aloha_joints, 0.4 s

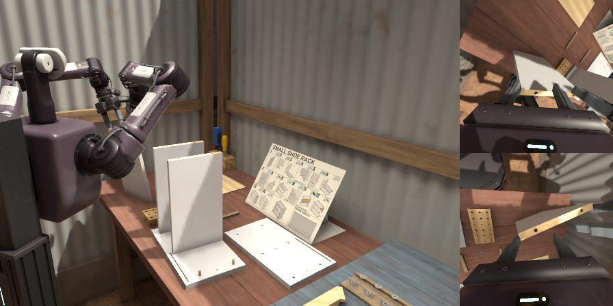R joints 137 20 -110 94 -61 38 23, 500 14 348, 16 29 -94, 45 83 33, 69. L joints 137 30 -124 80 -73 55 -44, 540 146 348, -3 -34 -94, -8 -94 34, 69. Torso joints 630. Base. Camera -668 -874 711, 89 34 -31, 36 -93 1
[2.397, 0.520, -2.171, 1.400, -1.275, 0.966, -0.762, 0.62, 2.390, 0.351, -1.921, 1.643, -1.069, 0.663, 0.395, 0.63, 0.630, 0.000, 0.000, 0.000]

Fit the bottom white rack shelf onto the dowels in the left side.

[2.315, 0.359, -2.211, 1.151, -1.228, 1.081, -0.803, 0.59, 2.357, 0.322, -1.985, 1.492, -0.999, 0.683, 0.303, 0.59, 0.630, 0.000, 0.000, 0.000]
